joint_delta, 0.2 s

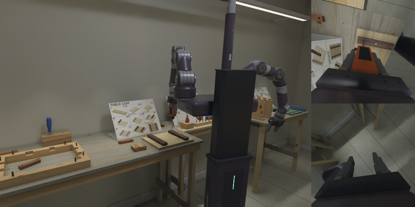R joints 93 63 29 70 69 29 38, 142 -631 896, 45 -12 -88, -26 -96 0, 55. L joints -14 39 23 95 2 22 117, 445 85 1020, 1 -1 -100, -97 -25 -1, 46. Torso joints 887. Base. Camera -1053 763 1414, 92 -33 -20, -33 -94 2

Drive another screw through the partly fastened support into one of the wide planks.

L499510502494498495502490 B500500500
